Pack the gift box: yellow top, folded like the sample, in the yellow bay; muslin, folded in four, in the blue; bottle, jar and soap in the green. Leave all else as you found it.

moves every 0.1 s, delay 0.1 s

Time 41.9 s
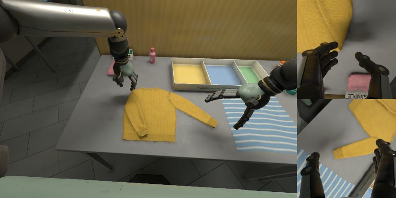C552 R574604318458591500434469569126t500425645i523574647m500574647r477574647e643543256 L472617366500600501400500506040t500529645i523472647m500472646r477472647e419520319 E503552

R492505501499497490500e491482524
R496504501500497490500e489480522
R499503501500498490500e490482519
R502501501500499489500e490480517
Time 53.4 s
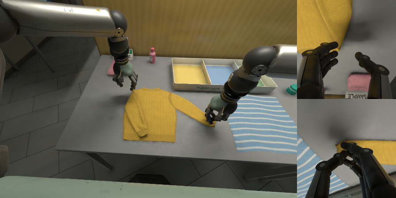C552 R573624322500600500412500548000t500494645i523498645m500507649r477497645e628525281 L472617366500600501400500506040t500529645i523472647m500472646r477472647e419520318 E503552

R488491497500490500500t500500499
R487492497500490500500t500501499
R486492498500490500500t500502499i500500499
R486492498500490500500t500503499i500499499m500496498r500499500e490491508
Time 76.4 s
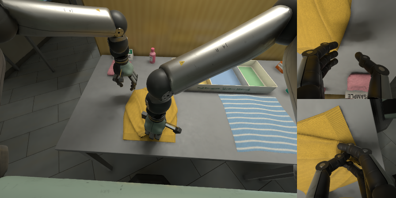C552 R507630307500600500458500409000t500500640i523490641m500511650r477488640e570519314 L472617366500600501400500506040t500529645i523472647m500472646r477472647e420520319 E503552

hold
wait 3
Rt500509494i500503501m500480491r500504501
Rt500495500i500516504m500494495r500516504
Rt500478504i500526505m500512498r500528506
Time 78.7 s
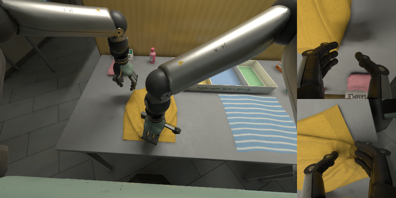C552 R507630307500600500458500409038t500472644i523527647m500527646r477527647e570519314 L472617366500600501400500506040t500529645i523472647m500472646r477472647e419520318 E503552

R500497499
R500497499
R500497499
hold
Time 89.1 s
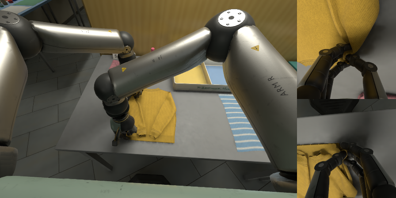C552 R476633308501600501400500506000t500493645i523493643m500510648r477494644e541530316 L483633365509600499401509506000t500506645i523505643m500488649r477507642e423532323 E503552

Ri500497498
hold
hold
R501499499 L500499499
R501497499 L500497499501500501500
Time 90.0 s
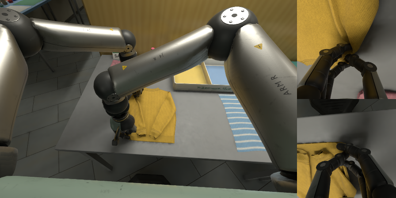C552 R476631308500600501400500506000t500498643i523488640m500512649r477491642e542528316 L483631364505600500400505505000t500504644i523505643m500487649r477508642e425531323 E503552

R503491499499500501500 L502491499500499503500
R504491499 L504490500500499504500
R504491498 L505490500
R504491498 L504490499
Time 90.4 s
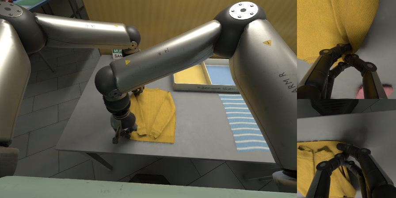C552 R477627308499600500400500505000t500498643i523488640m500512649r477491642e545527316 L484627365501600500400501504000t500504644i523505643m500487649r477509641e428528323 E503552

R504491498 L503491499
R504492499 L503492499
R504493499 L504492499
R504494498 L505492499
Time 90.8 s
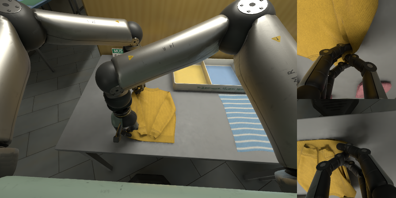C552 R479624308500600500400500505000t500498643i523488640m500512649r477491642e547525316 L486624365501600500400501504000t500504644i523505643m500487649r477509641e429526322 E503552

R504494498 L505493499
R504495499 L504495499
R503496499 L502496499
hold
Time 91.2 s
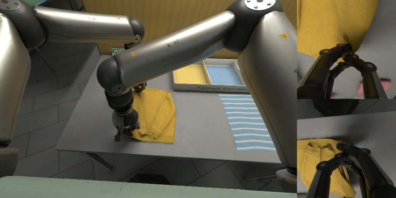C552 R480622308500600500400500505000t500498643i523488640m500512649r477491642e548523316 L487622365501600500400501505000t500504644i523505643m500487649r477509641e430525322 E503552

hold
hold
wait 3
R502500498500500501500 L502499499501501502500
R503500498500500503500 L503499499
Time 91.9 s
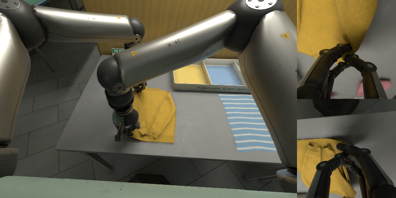C552 R480622308499600500400499505000t500498643i523488640m500512649r477491642e549524316 L487622365500600500400500505000t500504644i523505643m500487649r477509641e431525322 E503552

R504499499501500504500 L504499499500500502500
R504499499501500504500 L504500499500500503500
R504500499500500504500 L504500499500500503500
R505500499500500504500 L503499499500500503500
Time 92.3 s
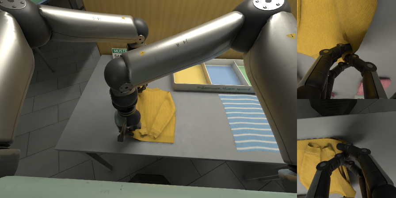C552 R481622308494600500400494505000t500498643i523488640m500512649r477491642e554525317 L488622364496600500400496505000t500504644i523505643m500487649r477509641e435525323 E503552

R505499498500500504500 L504499499500500503500e515496500
R505499498500500505500 L504499499500500503500e517494499
R506500499500500506500 L505499498501500504500e519495499
R506500499500500506500 L505499498501501504500e519496499
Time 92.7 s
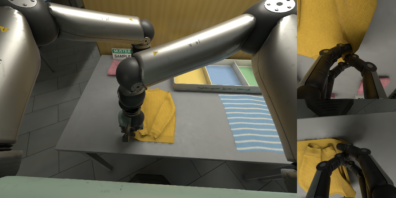C552 R483622308487599500401487505000t500498643i523488640m500512649r477491642e562526317 L490622364492600500400492505000t500504644i523505643m500487649r477509641e441523322 E503552

R506500498500500506500 L505499499500501504500e519498499
R506500499501500506500 L505500499500500504500
R506501499501500506500 L506501499500500504500
R506502498500500507500e523506498 L506501498500500505500
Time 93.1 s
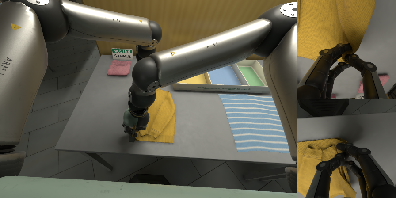C552 R485622308478598501403478505000t500498643i523488640m500512649r477491642e571529317 L492622364486599501401486505000t500504644i523505643m500487649r477509641e448522322 E503552

R506503498500501507500e524508498 L505501498500500505500
R506503499500500506500 L505502499501500504500
R506503499500500506500 L505503499501500504500
R506504499500500506500 L505503498500500504500e521502497
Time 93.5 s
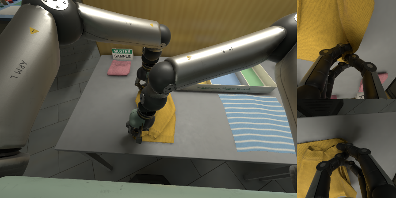C552 R488624307469595501405469505000t500498643i523488640m500512649r477491642e581533316 L494624364479598501402479505000t500504644i523505643m500487649r477509641e455523322 E503552

R505504498500500506500 L505502498500500504500e522499495
R505503498500500505500 L505502499500500503500t500478486e520501496
R504503499500500505500 L504502499500500503500
R504503499500500504500 L503502499501500503500
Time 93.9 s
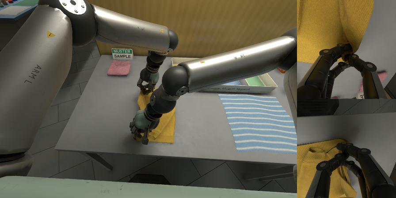C552 R490625307461592501408461505000t500498643i523488640m500512649r477491642e589537314 L496625364474597501404474505000t500504644i523505643m500487649r477509641e463523320 E503552

R504503499500500504500 L504503499500501503500
R503502499500500504500 L503502499500500502500
R502502499500500503500 L502502498500500502500
R502502498500500503500 L501502499501500502500
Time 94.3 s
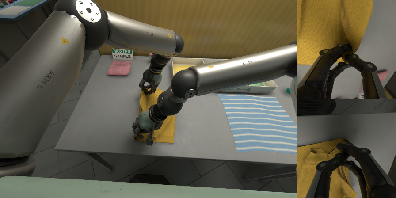C552 R491627307455589501411455505000t500498643i523488640m500512649r477491642e594541313 L497626364470595501405470505000t500504644i523505643m500487649r477509641e468525319 E503552

R501501498 L501501499
hold
hold
R499500499
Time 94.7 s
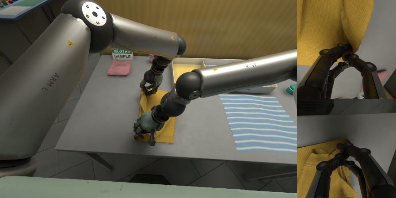C552 R492627307453588501412453505000t500498643i523488640m500512649r477491642e596542312 L498627364469595501405469505000t500504644i523505643m500487650r477509641e469526319 E503552

hold
hold
L498499499
hold
L498499499
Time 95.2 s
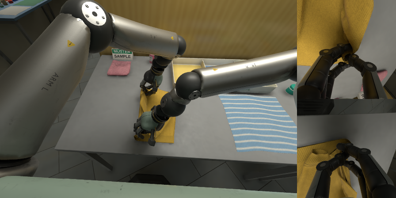C552 R492627307453588501412453505000t500498643i523488640m500512649r477491642e596542312 L498627364469595501405469505000t500504644i523505643m500487650r477509641e469526319 E503552

hold
hold
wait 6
R499500499 L499500499500500501500
R499501499 L499501499
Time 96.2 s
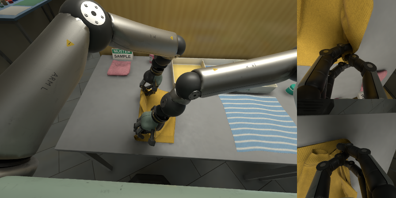C552 R492627307453588501412453505000t500498643i523488640m500512649r477491642e596542312 L498627364469595501405469505000t500504644i523505643m500487649r477509641e469526319 E503552

R500502498500500501500 L499502499
R500503498 L499502500500500501500
R500504499500500501500 L500503500
R499504499 L500503499499501502500
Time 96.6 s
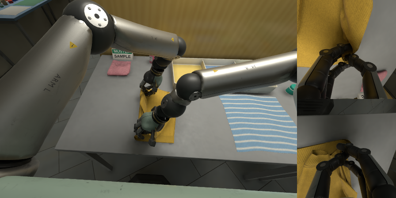C552 R492629307453588501412453504000t500498643i523488640m500512649r477491642e597544312 L498628364467594501406467505000t500504644i523505643m500487650r477509641e471528319 E503552

R499503499500501501500 L499503499
R500503499500501502500 L499503499500500501500
R500503498 L499503499
R499503498 L500502499500500501500
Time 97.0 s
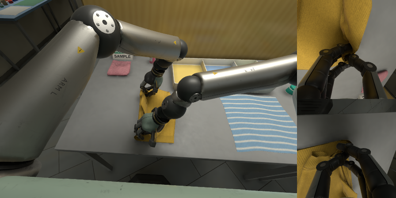C552 R492630307451587501413451505000t500498643i523488640m500512649r477491642e599546311 L498630364465594500406465506000t500504644i523505643m500487650r477509641e473529318 E503552

R499503498 L499502499500500501500
R499503499500500501500 L499502499500500501500
hold
hold
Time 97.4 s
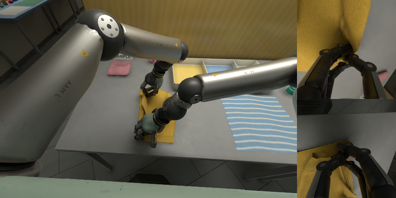C552 R492631307450586502414450505000t500498643i523488640m500512649r477491642e599547311 L498631364464593500407464506000t500504644i523505643m500487650r477509641e475531318 E503552

hold
hold
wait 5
R499500499499500498500t500514491i500504502m500482492r500501500
R499499499499500496500t500498498i500516505m500495496r500515504
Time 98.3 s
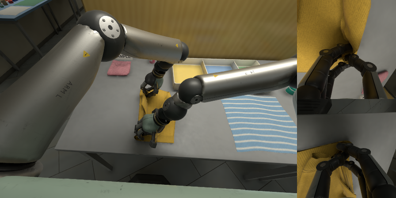C552 R492631307450587502414450505000t500498643i523488640m500512649r477491642e598546311 L498631364464593500407464506000t500504644i523505643m500487650r477509641e475531318 E503552

R499498499499500496500t500481502i500529506m500509498r500524504
R499498499499500496500t500476503i500532505m500513498r500527504
R498497499500500496500t500476503m500514499r500523502
R498497499500500496500m500508500r500517501
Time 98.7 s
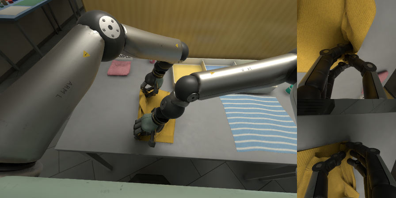C552 R492631307455589500411455505020t500482644i523517647m500520647r477515646e594543313 L498631364464593500407464506000t500503644i523507642m500487650r477509641e475531318 E503552

R499497499500500496500t500489500i500505500m500503500r500508500
R500498500500500495500t500491500r500502500
R499498500500500495500
R499498499500500496500
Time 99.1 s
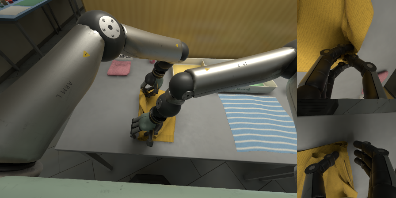C552 R492630307461592500408461505036t500471644i523525647m500525647r477526646e589540315 L498631364464593500407464506000t500503644i523507642m500487650r477509641e475531318 E503552

R499498499500500496500e491491503
R499498499500500496500t500499501
R499498499500500496500t500501501
R498498499500500496500t500504500
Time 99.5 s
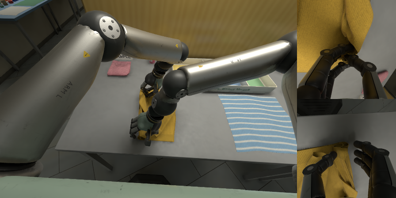C552 R492630307467594500406467505039t500468645i523525647m500525647r477525646e585537316 L498632364464593500407464506000t500502643i523508641m500486650r477509641e475531318 E503552

Rt500505500
hold
R500499499
hold
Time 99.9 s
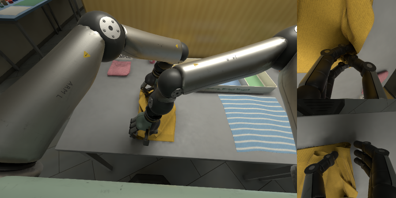C552 R492629307469595500405469505035t500472645i523525647m500525647r477525646e583536316 L498632364464593500407464506000t500501643i523509641m500486650r477509641e475531318 E503552

hold
R499494499500500498500
R499489499500500495500
R498485500500500493500
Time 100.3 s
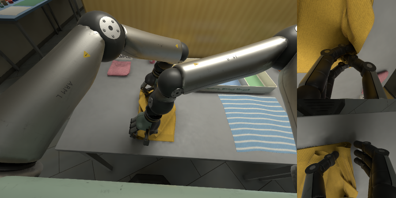C552 R492628307471596500404471505034t500473645i523525647m500525647r477525646e580534316 L498632364464593500407464506000t500501643i523509641m500486650r477509641e475531318 E503552

R498483500500500493500
R499484500500500493500
R500487500500500494500
R499493500
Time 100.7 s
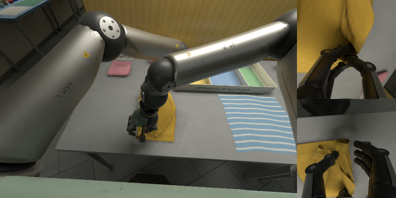C552 R492621308481598500402481505034t500473645i523525647m500525647r477525646e574527316 L498632364464593500407464506000t500501643i523509641m500486650r477509641e475531318 E503552

hold
R500500499
hold
hold
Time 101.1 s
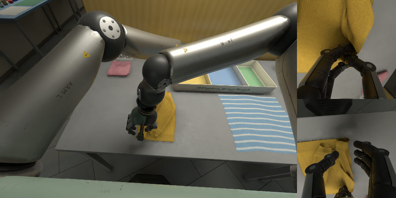C552 R492620308482598500402483505034t500473645i523525647m500525647r477525646e574526316 L498632364464593500407464506000t500501643i523509641m500486650r477509641e475531318 E503552

hold
hold
R499500499
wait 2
R499499499
hold
L499498499t500484490i500498501m500521491r500497501
L499497498t500501497i500484504m500507495r500484504
L500497498501500499500t500521501i500474505m500491497r500474505
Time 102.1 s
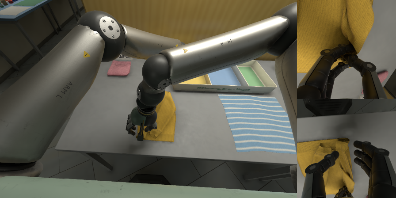C552 R492620308482598500402482505034t500473645i523525647m500525647r477525646e573526316 L498631364464593500407464506000t500501643i523507642m500486650r477507641e475531318 E503552

L500497499501499498500t500523502i500472504m500488497r500472504
Lt500529502m500485498
L499498499500500498500t500517501i500485501m500491499r500485501
L499498498t500508500m500496500
